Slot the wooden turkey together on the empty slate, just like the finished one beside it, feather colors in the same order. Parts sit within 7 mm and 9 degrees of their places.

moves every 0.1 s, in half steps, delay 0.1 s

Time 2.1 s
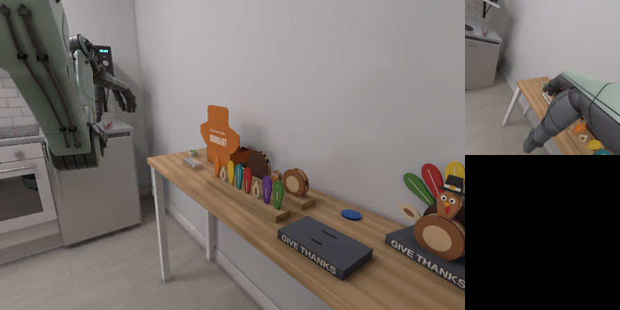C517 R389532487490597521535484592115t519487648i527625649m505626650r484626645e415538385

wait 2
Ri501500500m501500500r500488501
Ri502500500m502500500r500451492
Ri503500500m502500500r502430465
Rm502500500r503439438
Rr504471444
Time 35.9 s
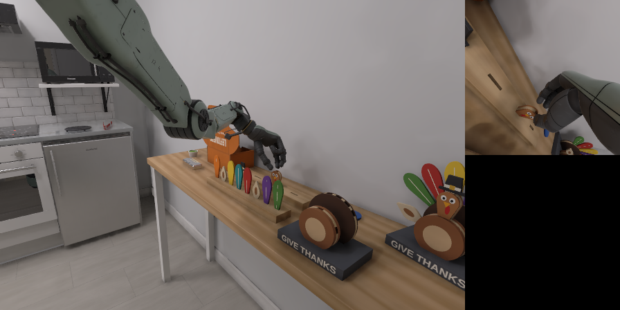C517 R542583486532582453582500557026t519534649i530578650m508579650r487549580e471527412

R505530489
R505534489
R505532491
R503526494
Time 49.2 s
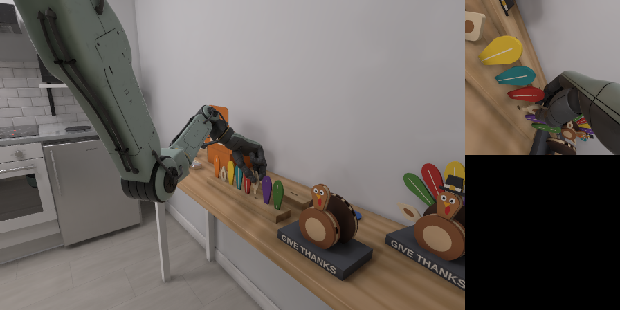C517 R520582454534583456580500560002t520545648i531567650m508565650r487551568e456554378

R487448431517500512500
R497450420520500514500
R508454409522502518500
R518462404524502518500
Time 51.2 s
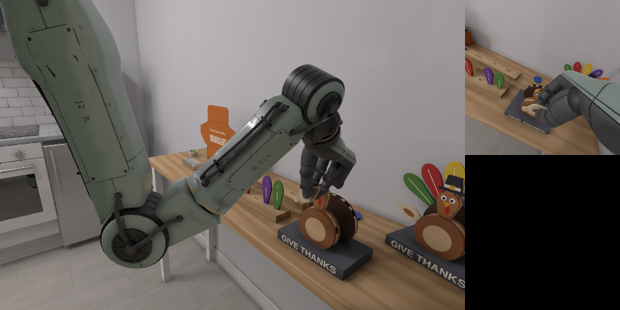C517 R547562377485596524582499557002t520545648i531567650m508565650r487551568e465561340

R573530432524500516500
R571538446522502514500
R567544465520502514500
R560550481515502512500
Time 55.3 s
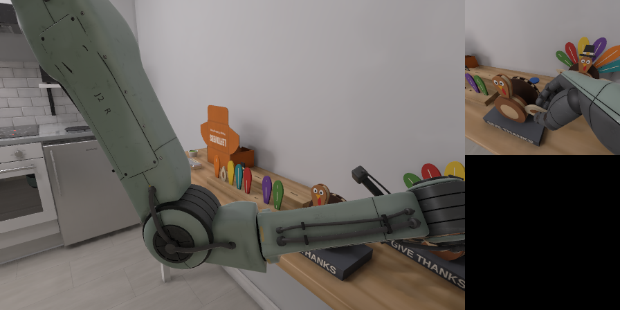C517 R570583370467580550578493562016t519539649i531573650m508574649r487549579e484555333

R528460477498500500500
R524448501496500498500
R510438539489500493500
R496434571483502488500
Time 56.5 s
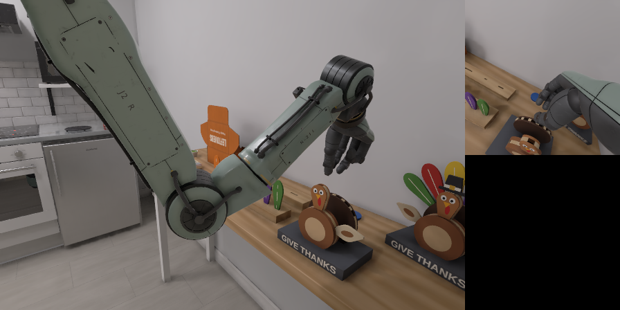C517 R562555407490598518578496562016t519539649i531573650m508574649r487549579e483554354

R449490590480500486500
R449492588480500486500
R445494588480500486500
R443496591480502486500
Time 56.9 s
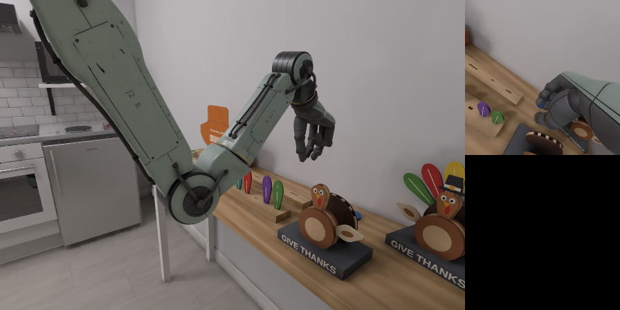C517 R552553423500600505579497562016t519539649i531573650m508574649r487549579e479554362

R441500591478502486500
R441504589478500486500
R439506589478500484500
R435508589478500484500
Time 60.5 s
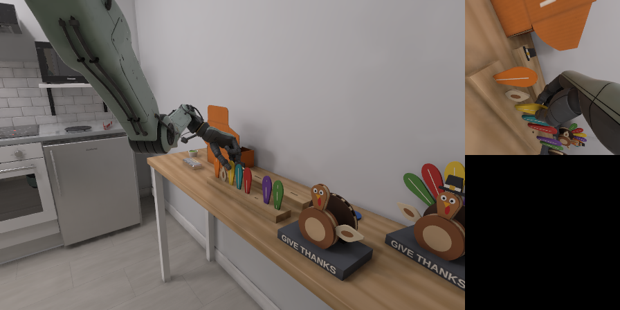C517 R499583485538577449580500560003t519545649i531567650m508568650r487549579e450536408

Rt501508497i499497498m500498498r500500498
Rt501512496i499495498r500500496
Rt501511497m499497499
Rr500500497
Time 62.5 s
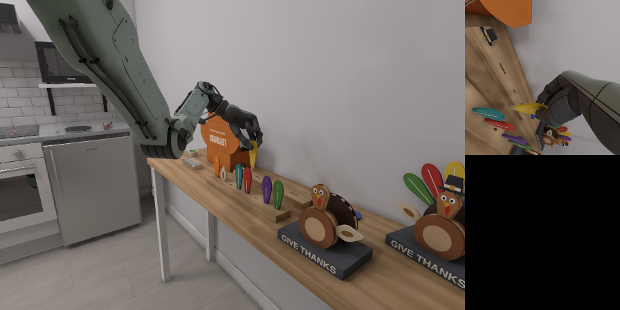C517 R521560474540574447580500560002t520546648i531567650m508567649r487551567e459539403

R549466416493502495500
R547466413493500495500
R547466411493500495500
R545466413
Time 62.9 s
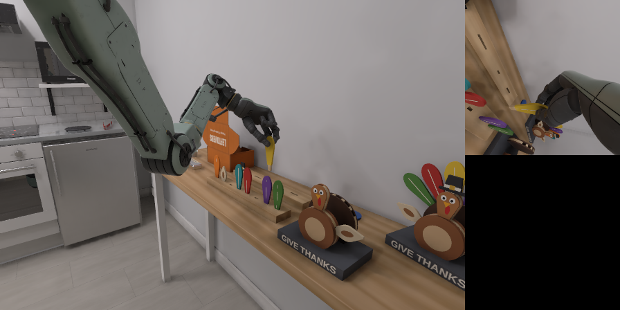C517 R535551453543571444580499560002t520546648i531567650m508567649r487551567e463547390

R543466413495502494500
R545468413493500495500
R547474411493500495500
R547478411493502495500
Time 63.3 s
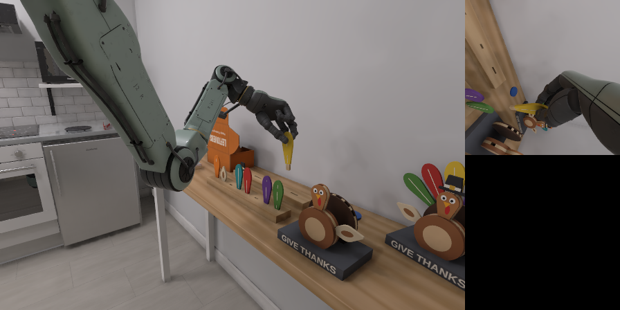C517 R545544433546567442580498560002t520546648i531567650m508567649r487551567e466551381

R549486410493502495500
R551496414
R548510424496500496500
R542522439
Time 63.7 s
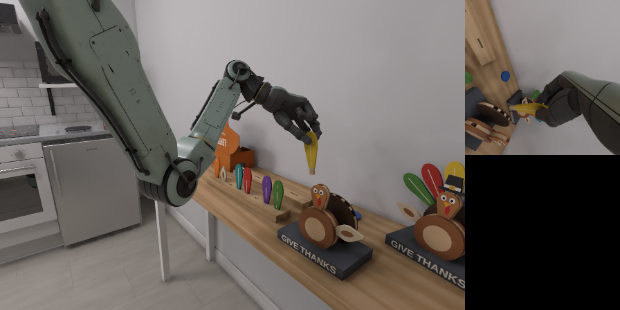C517 R556541414547564439580498560002t520546648i531567650m508567649r487551567e468555371

R526530463
R512528483
R502518496
hold
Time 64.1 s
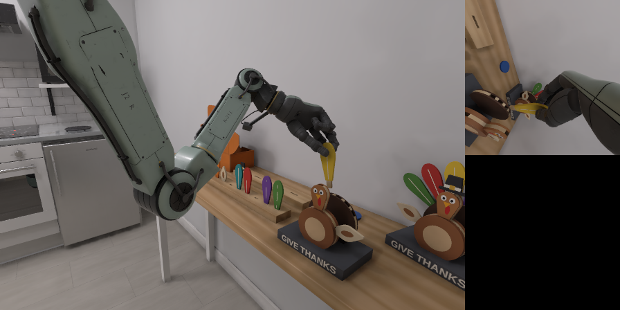C517 R561547407547563439580498560002t520546648i531567650m508567649r487551567e467556367

hold
hold
R500504498500496500500
R500508496500494502500
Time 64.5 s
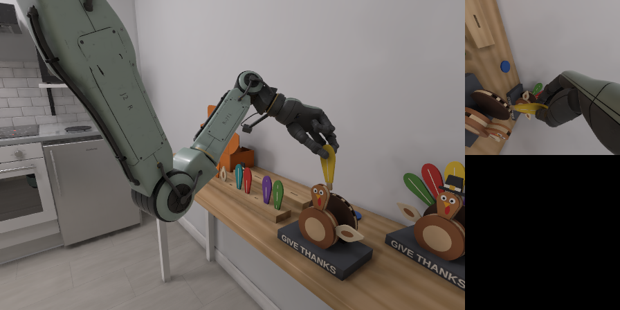C517 R561548407548563439580498560002t520546648i531567650m508567649r487551567e466557365

R501510494
R502510496t500508497
R500514498502500498500
R500518496
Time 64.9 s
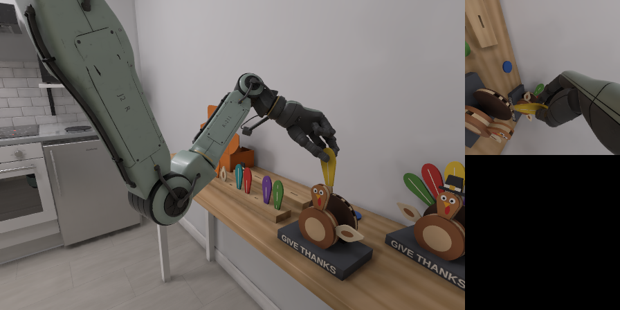C517 R561550406549563440578498562002t520546648i531567650m508567649r487551567e465557364

R499522494502498498500
R502522496
R500514498
hold
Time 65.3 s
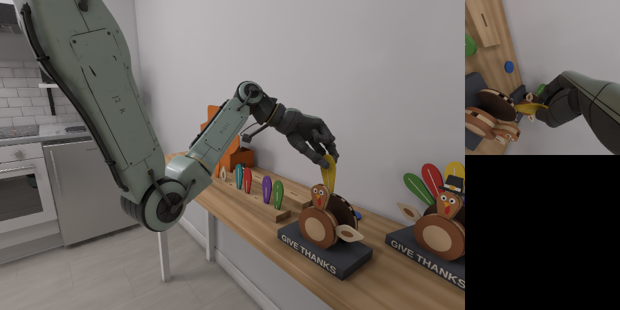C517 R562554405550563441578496563002t519546648i531567650m508567649r487551567e463559361

R500500500
hold
Rt501507499i499496499m500497499
Rt500502500i500499500m500499500
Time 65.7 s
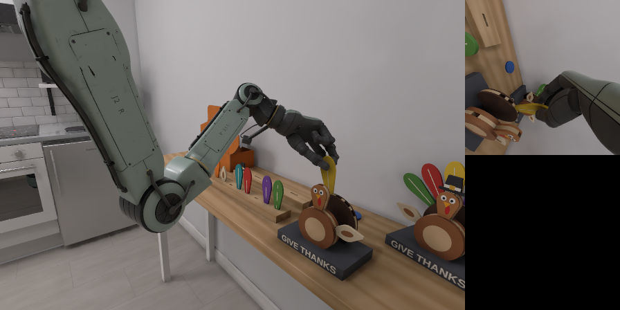C517 R562555405550563441578496563002t519546648i531566650m508567649r487551567e463559360

Rt500499500i500501500m500501500
hold
Rt500499499i500501499
Ri500501500m500501500
Rt500497500i500503500m500503500
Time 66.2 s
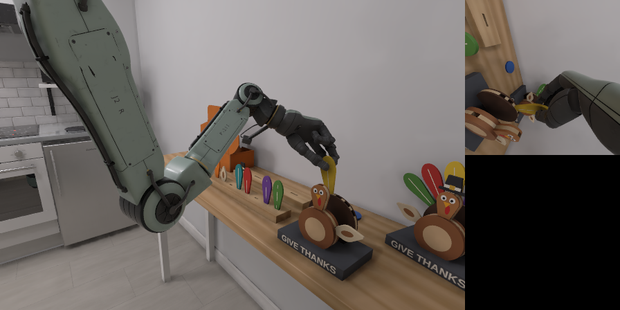C517 R562555405550563441578496563005t519544648i531568649m508569649r487551567e463559360

Rt500496500i500504500m500504500
Ri500504500r500499503
Rm500502500r500499506
R500498500t501498500r500499506
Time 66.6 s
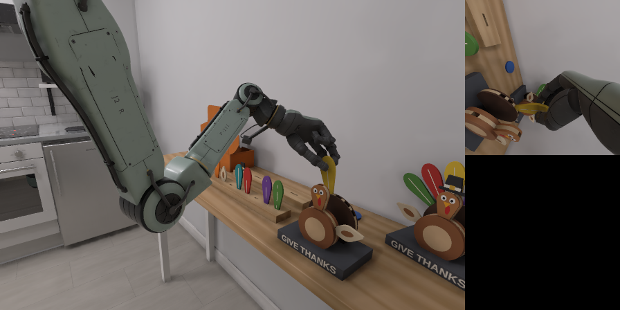C517 R562555405550563441578496563013t519540648i531572650m508572649r487551569e463559360

R497484506i500501500m500501500r500499507
R491466513r500499506
R488452517r500499505
R482448522502502502500t500500501r500499503
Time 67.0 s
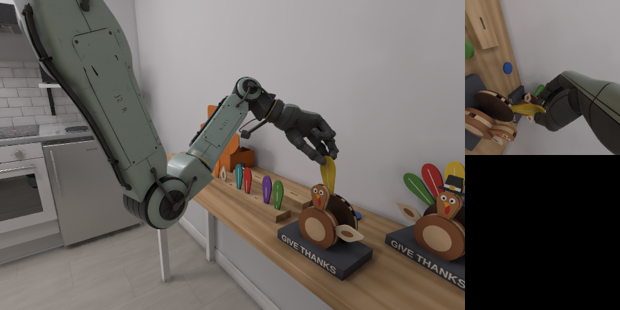C517 R560550406550563441578496563015t520539648i531573650m508573649r487549577e464558362

R470454539507502505500
R458464559511500509500
R447480572518500514500r500500501
R442494579526500521500
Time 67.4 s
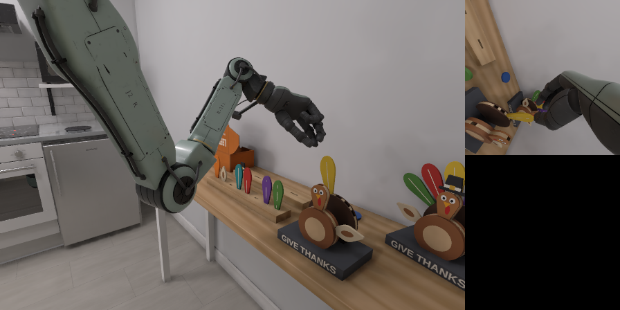C517 R551541419546572447578496562015t520539649i531573650m508573649r487548579e467554374

R440504579529500525500
R442510577529500523500
R442516577531500523500
R442522577531500525500
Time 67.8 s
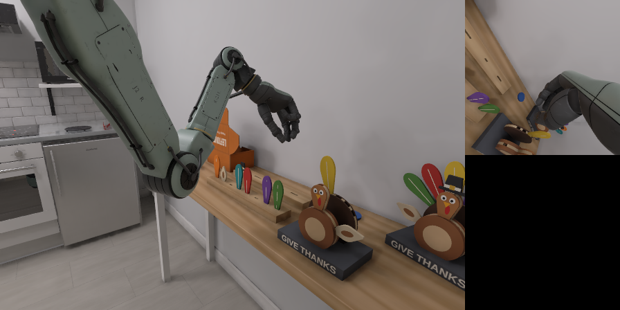C517 R538543435534586462579496562015t520539649i531573650m508573649r487548580e468551380

R444526576529502525500
R446528576529500525500
R446530574531500525500
R445534572531500523500
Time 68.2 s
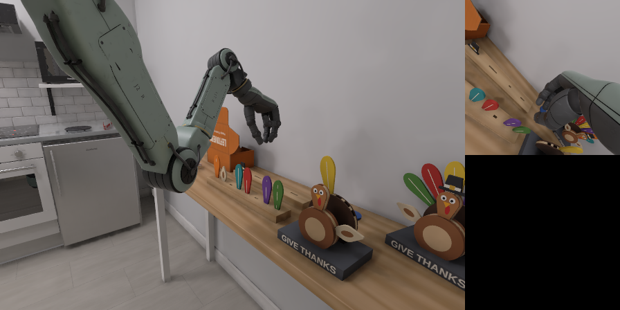C517 R525549453516597482580498561015t520539649i531573650m508573649r487548580e466550383

R445540572531500523500
R447544570531500525500
R447546570531500525500
R449550568533500523500
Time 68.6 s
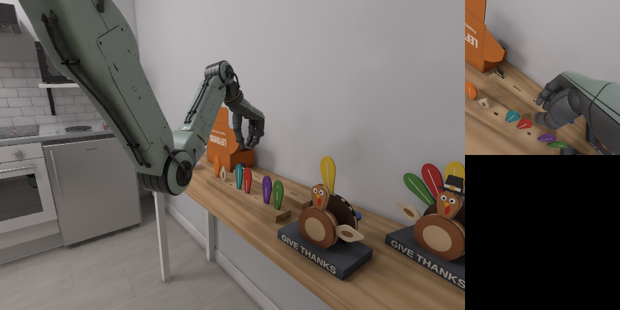C517 R510559472496600506580499560015t520539649i531573650m508573649r487548580e463552382

R453558565533500523500
R454564561531500523500
R458568555528500521500
R463568548524502518500
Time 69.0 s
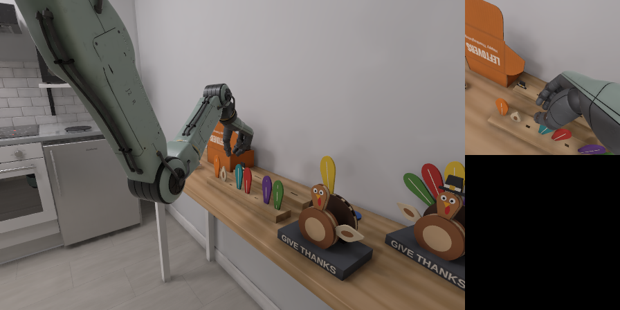C517 R499572486479594527580500560015t520539649i531573650m508573649r487548580e460555376

R475560533515502510500
R486546520509500505500
R495528509
hold
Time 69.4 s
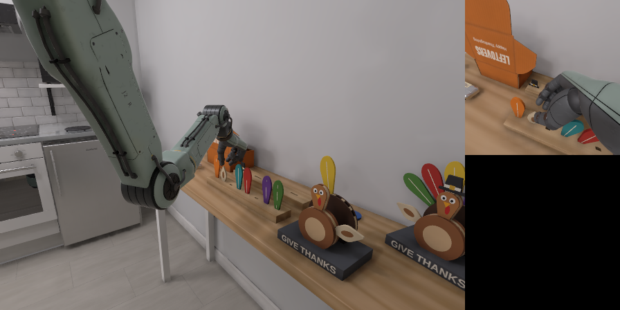C517 R495582492474591533580501560015t520539649i531573650m508573649r487548580e458556374

hold
hold
R498512500
R496524502502500500500
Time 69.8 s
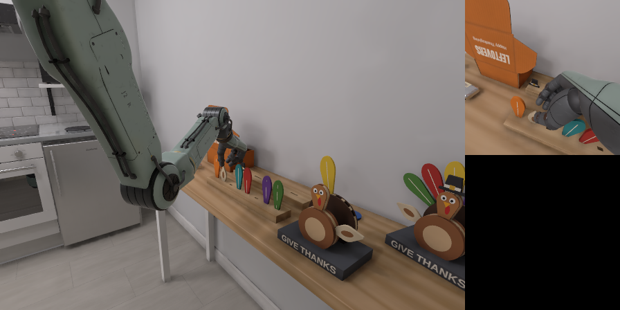C517 R495582492475591534580500560015t520539649i531573650m508573649r487548580e458556374

R495536507
R495540507
R495538507
R496528504
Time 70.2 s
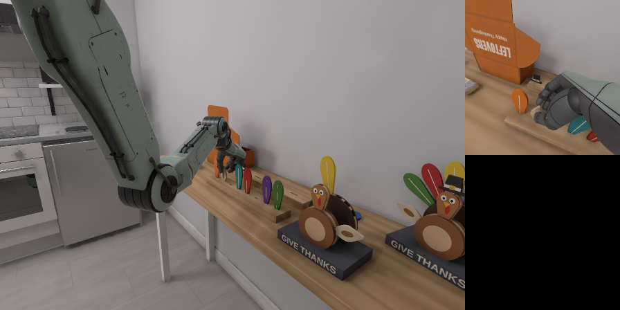C517 R493591493474590534580500560015t520539649i531573650m508573649r487548580e457556373

R498514502
hold
hold
Rt500502500m500499501
Rt500506500i500496501m500496501
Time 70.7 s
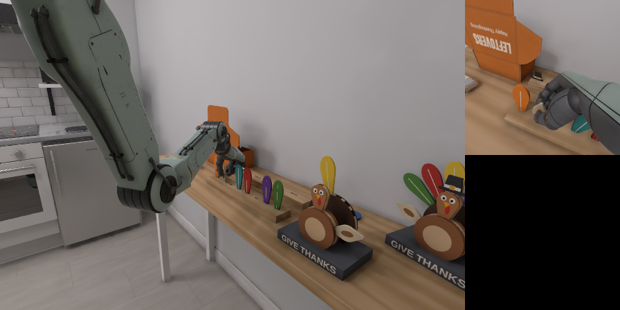C517 R493593494475590534580500560015t520539649i531573650m508573649r487548580e457556372

R500500500i500496500m500495500
Rt500506500i500495500m500494500
Rt500505500i500494500m500494500
Rt500505500m500495500
